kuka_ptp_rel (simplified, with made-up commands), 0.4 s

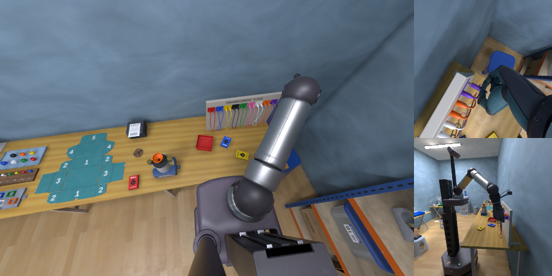R joints 35 63 -15 55 27 54 38, 600 -382 224, 22 59 -77, 11 -80 -58, 0, tips 18 39 107, 19 51 108, 6 45 63, -11 43 56, -22 42 51. Torso joints 792. Base. Camera 10 145 902, 51 -5 -86, -10 -99 0

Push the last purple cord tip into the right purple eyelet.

PTP_REL {A1 -1.70, A2 1.97, A3 -1.74, A4 -4.13, A5 -0.99, A6 2.78, A7 4.80}
SET_thumb({thumb_x -0.3, thumb_y 4.1, thumb_z -4.0})
SET_index({index_x 0.5, index_y -4.0, index_z -4.1})
SET_base({forward -0.1, left 0.0, turn_left -0.05})
